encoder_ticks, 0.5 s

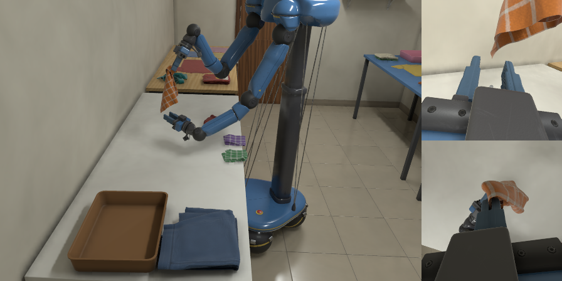R joints -26 38 109 -4 -114 23, 606 24 425, 52 19 -83, 6 -98 -19, 2. L joints 3 20 45 120 -63 -127, 650 74 173, 64 -74 21, -75 -66 0, 34. Torso joints 762. Base. Camera 825 1898 950, -20 -87 -45, -98 21 2
1755,2484,3289,2007,751,2311,2,2083,2271,2560,3415,1332,605,34,762,0,0,2048

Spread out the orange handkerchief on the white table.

1755,2483,3289,2007,751,2311,4,2031,2325,2493,3456,1365,565,34,762,0,0,2048
